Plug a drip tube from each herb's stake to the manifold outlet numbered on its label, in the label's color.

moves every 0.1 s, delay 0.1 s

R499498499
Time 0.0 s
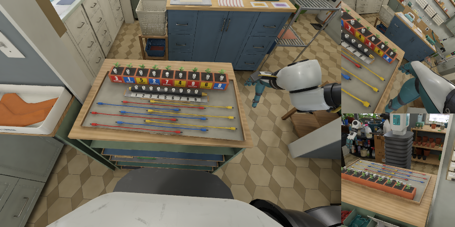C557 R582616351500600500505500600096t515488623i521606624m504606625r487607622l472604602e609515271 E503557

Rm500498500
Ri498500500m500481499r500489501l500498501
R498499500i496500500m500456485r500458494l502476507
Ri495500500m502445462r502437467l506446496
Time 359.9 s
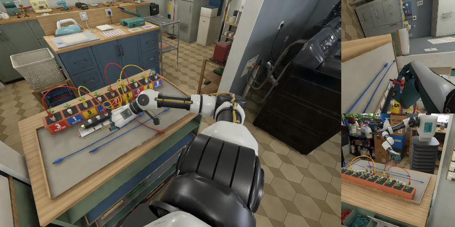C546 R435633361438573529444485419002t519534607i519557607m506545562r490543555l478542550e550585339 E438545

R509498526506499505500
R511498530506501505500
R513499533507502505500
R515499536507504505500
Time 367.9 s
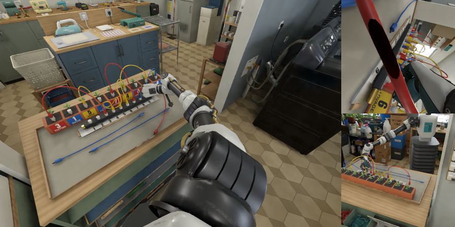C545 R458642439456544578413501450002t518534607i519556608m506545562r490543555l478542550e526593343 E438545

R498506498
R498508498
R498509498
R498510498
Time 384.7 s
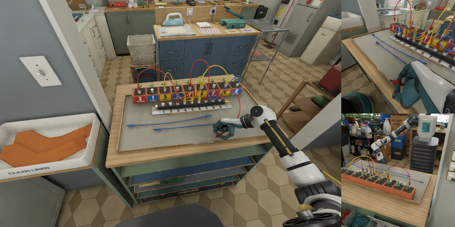C546 R557650355457583465443505582002t518534607i519557607m507544563r490541557l479540552e597606273 E487545

hold
R507485500r499501499l500501500
R517471500
R530466500
R540469499
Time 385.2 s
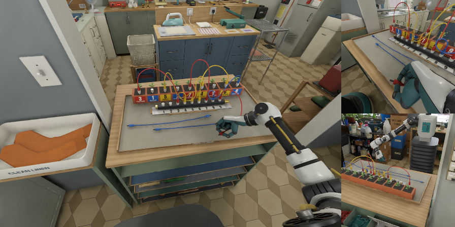C546 R561644355458584465443505582002t518534607i519557607m507545562r490543556l478542551e602601272 E487545

R540474499
R532479499
R518487500
hold
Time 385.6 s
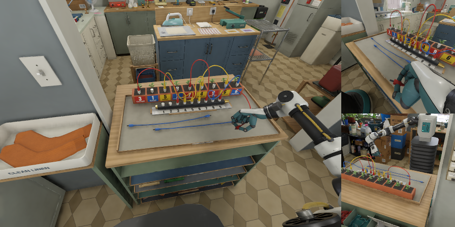C546 R577633355457584465443505582002t518534607i519557607m507545562r489543556l478542551e610587273 E487545

R499498499
hold
hold
R499499499
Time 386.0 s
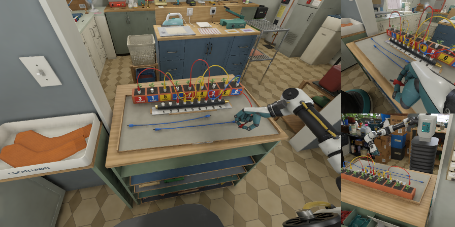C546 R579632355457583465443505582002t518534607i519557607m507545562r489543556l478542551e611586273 E487545

B500500509
B500500525
B500501542
B500501554
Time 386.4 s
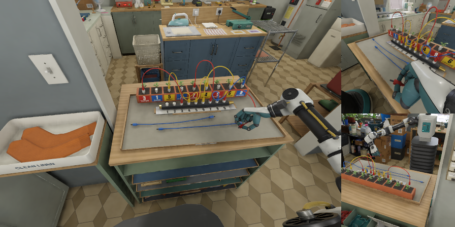C546 R579632355457583465443505582002t518534607i519557607m507545562r489543556l478542551e611586272 E487545

B500501560
B500501560
B500501554
B500500541
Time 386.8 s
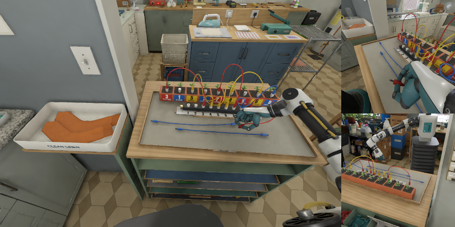C546 R579632355457583465443505582002t518534607i519557607m507545562r489543556l478542551e610586273 E487545

B500500524
hold
hold
hold
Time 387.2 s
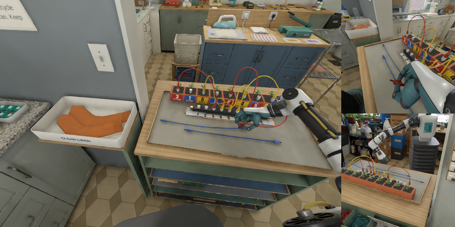C546 R579632355457583465443505582002t518534607i519557607m507545562r489543556l478542551e610586273 E487545

hold
hold
R511496508505496497500
R522494517511492493500
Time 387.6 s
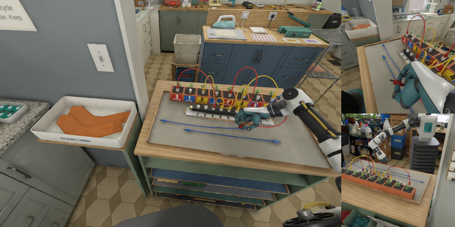C546 R580632355458584466442505582002t518534607i519557607m507545562r489543556l478542551e610586273 E487545

R525493519516489491500
R524493518519487489500
R522493516520486487500
R520494515521486487500
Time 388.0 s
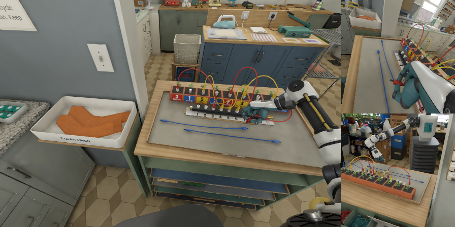C546 R591630365476595482429495570002t518534607i519557607m507545562r489543556l478542551e607588279 E487545

R519494514521486488500
R518494513521486488500
R518494512521486487500t500510495
R518495512521486487500
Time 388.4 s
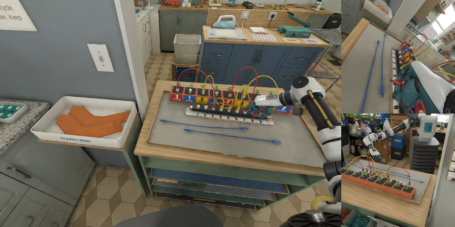C546 R601629372495599510414490551002t518534607i519557607m507545562r489543556l478542551e607586280 E487545

R517494512521491486500
R517495512521497486500
R518495512523502486500t501511494i502489494
R518495512523506486500
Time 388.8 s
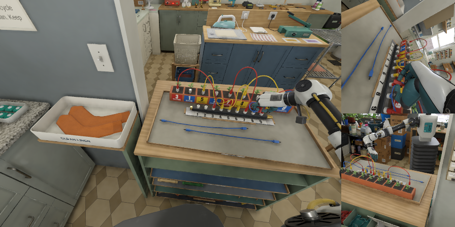C546 R610627380512590541408495539002t517534607i519557607m507545562r489543556l478542551e611582276 E487545

R517495513523508486500t501514492i503487492
R516496517524508487500t501516491i503485491
R515496521524507487500t502518489i504484489
R515497524524508486500t502520487i504482488
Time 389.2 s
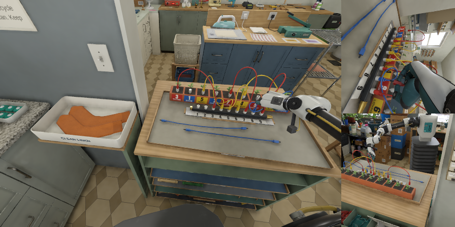C546 R619625388535566566412498548002t517534607i519556607m507545562r489543556l478542551e617574268 E487545

R514498529523508487500t503522485i505480486
R511500535520507488500t503522486
R508502539512505493500
R505503540
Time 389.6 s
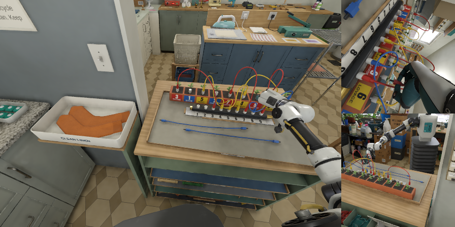C546 R625624400550539577417498555002t517534606i519556607m507545562r489543556l478542551e606595271 E487545

R501502534t503523485
R499501526
R500501518t503521487i504481488r500501500
R500500512t503522486i504480487
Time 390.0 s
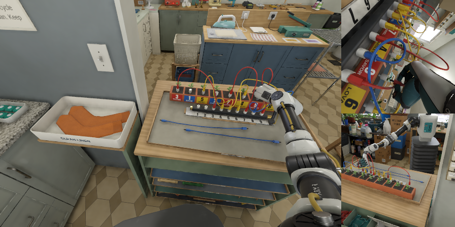C546 R628626414552535578418497557001t517534606i519556607m507545562r489543556l478542551e593598289 E487545

R498499505t502518489i503483490r500501499
R498498500t502514492i503487493m500501499l500501499
Rt501512494i501489495m500500499
hold
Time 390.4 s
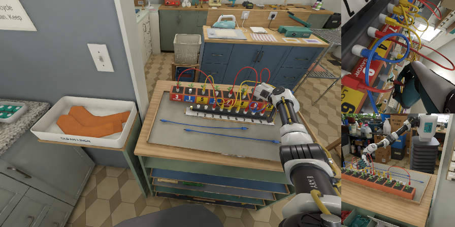C546 R628627418552535578418497557002t517534607i518556608m507546562r490544555l478542550e590595296 E487545

Ri502489494m500500501l501499500
hold
R497496497
R497496496
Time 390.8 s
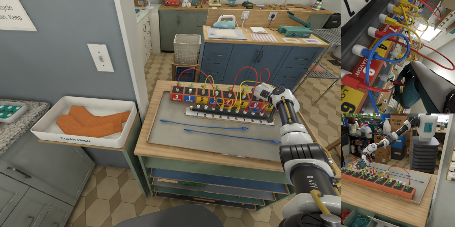C546 R628627418552535578418497557002t517534607i518556608m507546562r490544555l478542550e590595296 E487545

hold
hold
hold
R498499499499500503500
R498501499498500506500
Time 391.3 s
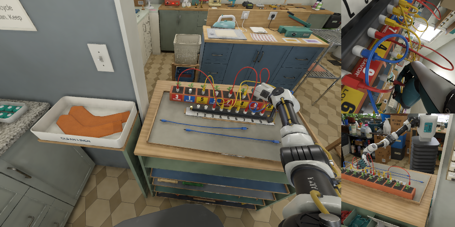C546 R628626418552535578418497557002t517534607i519556608m507546562r490544555l478542550e590596295 E487545

R498500499498500505500
hold
hold
hold
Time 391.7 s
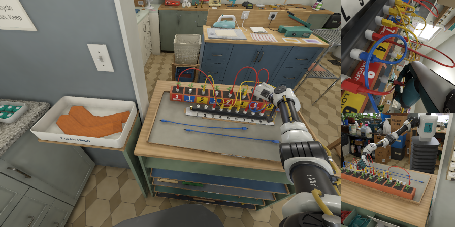C546 R628627418550540577418493557002t517534607i519556608m507546562r490544555l478542550e589594297 E487545

hold
R499497497499500501500
R499498497498500502500
R499499497498500502500
R499500498
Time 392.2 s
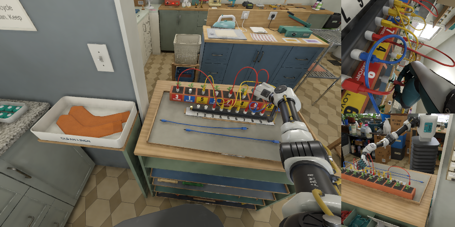C546 R628628418549542576418493557002t517534607i519556608m507546562r490544555l478542550e589593297 E487545

R499500498
R498501497
R498501497
R498502497
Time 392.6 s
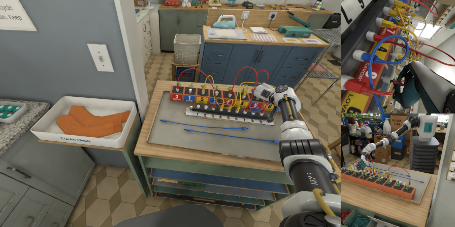C546 R628629418549543576418493557002t517534607i519556608m507546562r490544555l478542550e589593298 E487545

R498502497t503514492i503487492m500499500r500500501l500500501
Rt503517491i503485491
Rt504519489i504483489
Rt504521487i504481488
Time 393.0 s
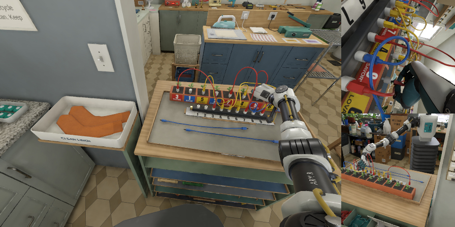C546 R628630418549543576418493557002t516534607i519556608m507545562r490543556l478542551e589592299 E487545

R498501498t505524485i505479485
R498503498
R498506498
R497507498
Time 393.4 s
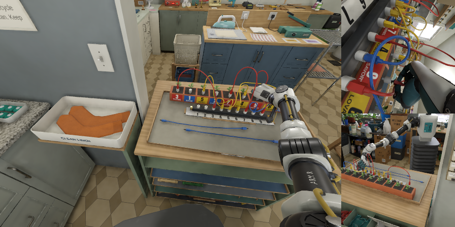C546 R629630418549543576418493557001t516534607i519557608m507545562r490543556l478542551e589592299 E487545

R497507498
R498507498
hold
hold
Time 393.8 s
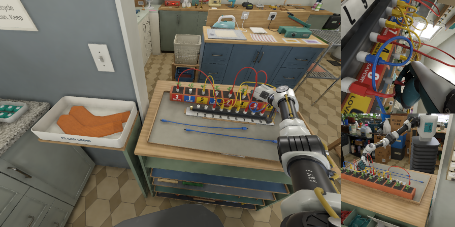C546 R629631419549543576418492557001t515535606i518557608m507545562r490543556l478542551e588591301 E487545

R498503497t505522485
R498500497t504517490i503484490m500500503r500499501l501500501
R498498498t503506496i501496496m500499506r500499504l501499503
R498497498t502498500i499505500m500499510r501496507l501498507
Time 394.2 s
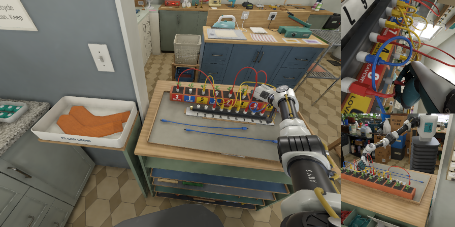C546 R629631418549543576418493557001t515535606i519557608m507545563r490543556l478542551e588591300 E487545

R498494497t502496501i498506500m500499509r500498508l500498504
R498490496t502496501i499506501r500499505
R499488496t502497500i500503500r500500502l500500502
R500487497i500501500r500500501
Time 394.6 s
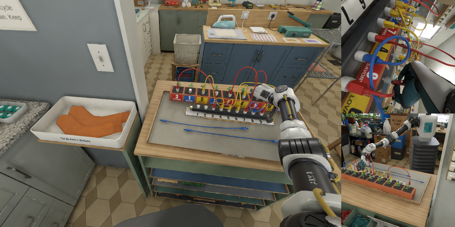C546 R628629418549544576418493557007t517531607i518563608m507543574r490540565l478540557e589593298 E487545

R499491497i500499500r500500501
Rl501500501
Rt500501500
Rt499501500
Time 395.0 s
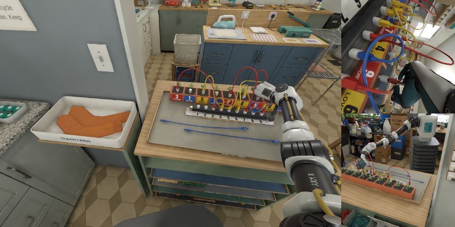C546 R629627418549543576418493557008t518530606i518563608m507543574r490540566l479540559e590593297 E487545

Rt499505500i500495500
Ri501495500
Ri501495500
Rt500502500i501495500
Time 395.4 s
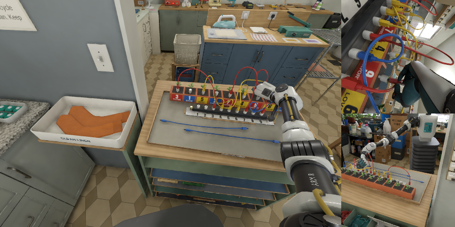C546 R629627418549543576418493557003t517534606i518560608m507543574r490540566l479540559e590593297 E487545

Ri500495500
Rt500498500i500499499
Rt501505497i501493496m500500499r500500499
Rt502512493i503488492m500500497r500500497l500500497
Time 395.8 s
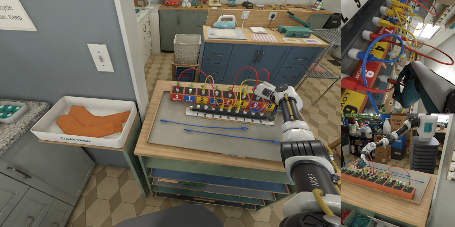C546 R629627418549543576418493557001t517534607i518556609m507543574r490540566l479540559e590593297 E487545

R498498498t502516491i503484490
R499502497m500500497r500500497
R499506496m500500497r500500497l501501498
R500510496t502516491m500500497l501501498
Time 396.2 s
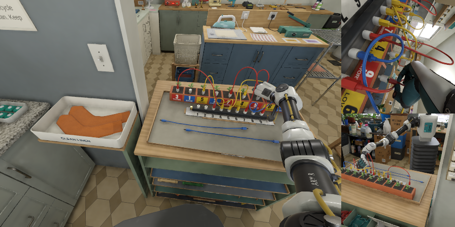C546 R629627418549543576418493557000t517535606i519557609m507543571r490540562l479540556e590593298 E487545

R500514496i503483489m500500497r500500497l501501498
R500517496m500500497r500500497l500500498
R499519496
R499519496m500500497r500501497l500500498
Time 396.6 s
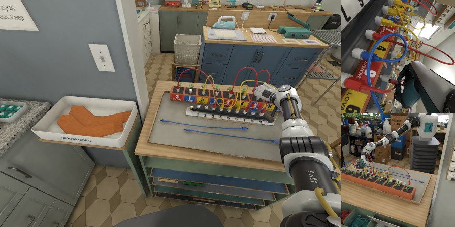C546 R630628419549542576418492557000t515535606i518557609m507544567r490540559l479541553e590591300 E487545

hold
R498508497
R498504497m500501498r499501499l500501499
R498500498
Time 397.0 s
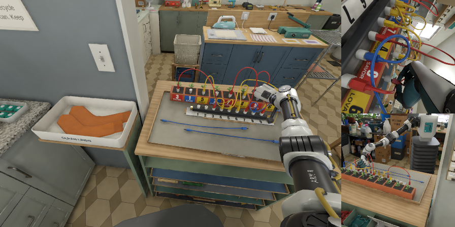C546 R630629418549543576418492557000t513536605i518557609m507544564r490541557l479541552e589591301 E487545

R497498498
Rr500502499
hold
hold
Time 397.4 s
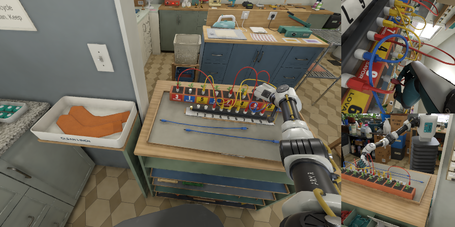C546 R629629418549543576418493557000t515535606i518557609m507545563r490543556l478542551e589592298 E487545

R496502497
R495505497
R496508497
R497511497
R497512497
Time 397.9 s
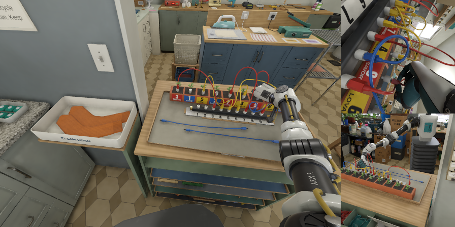C546 R629629418549542576418493557000t514535606i518557609m507545563r490543556l478542551e589592299 E487545

R497513497
hold
R498513497
hold
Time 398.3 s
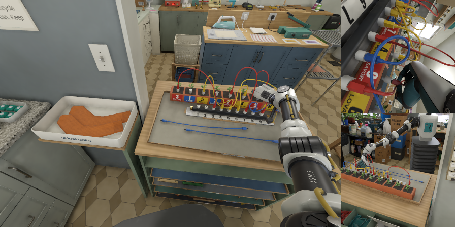C546 R629630419549542576418492557000t512536605i518557609m507545563r490543556l478542551e589591301 E487545

hold
hold
hold
hold
R499503497
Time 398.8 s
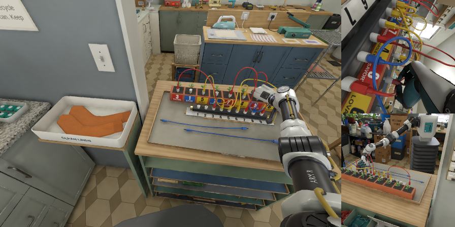C546 R629631418549543576418492557000t512535605i518557609m507545563r490543556l478542551e589591301 E487545

R499498497
R500495498
R500493498
R499493498
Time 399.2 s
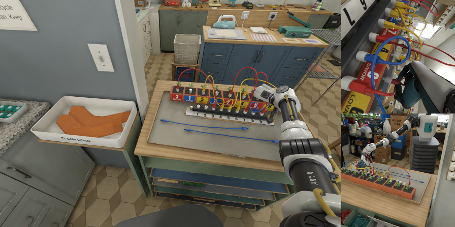C546 R629630417548544576418493557000t514535606i519556609m507545563r490543556l478542551e589592298 E487545

hold
R499494497
hold
hold
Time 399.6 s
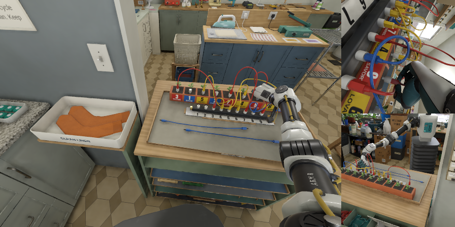C546 R628630417549544576418493557000t515535606i519556609m507545563r490543556l478542551e589593297 E487545

R499493497t503511494i502489492m500500502r500499502l500499501
R499491497t502501500i500500497m500499507r500498506l501499503
Rt502495501i499508499m499500508r500499506l501498507
R498495496t501493502i498509500m499501507r500498508l500499505
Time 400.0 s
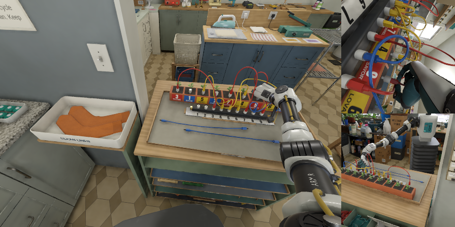C546 R629629417549543576418493557001t516535606i520556609m507544564r490542557l478541551e590593297 E487545

R494498491t500493501i498509501m500500506r500499505
R492497486t500497500i499503500r500499503l500500502
R490495478m500500501r500500501
R490493470t500500499m499500500
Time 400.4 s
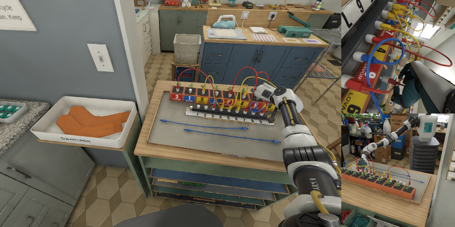C546 R628627415549543576418493557011t517529607i517566608m506544574r490540565l478540557e592596292 E487545

R490493464499501501500l500500501
R490492461497502503500
R489493466494504508500
R489496473489507514500m501500500
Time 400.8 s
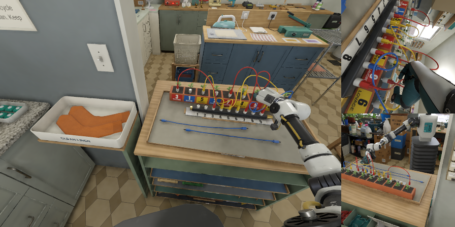C546 R624625401549546574419493558011t517529606i517566608m506544574r490540566l478540559e604597273 E487545

R491499479486509517500
R491501481484511518500
R489503482483511519500
R488505485483511519500
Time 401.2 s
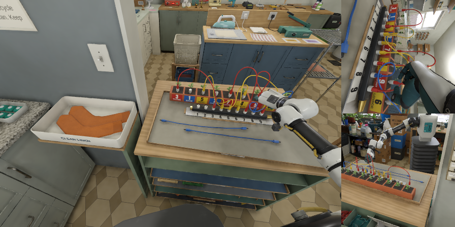C546 R621626391545566560427488568011t517529606i517566608m507544574r490540566l478540559e612588267 E487545

R487507488483512519500
R486508490484512519500
R487508492484511519500
R487508492483511519500
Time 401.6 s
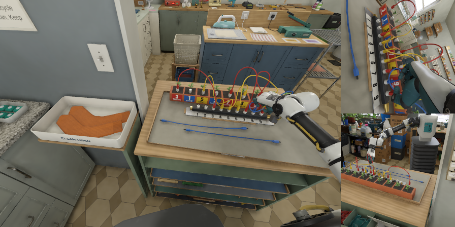C546 R615630384531589533444489582011t517529606i517566608m507544574r490540566l478540559e611588270 E487545

R486508492484511517500
R485509492487512512500
R485509492490514504500
R485510491495515491500
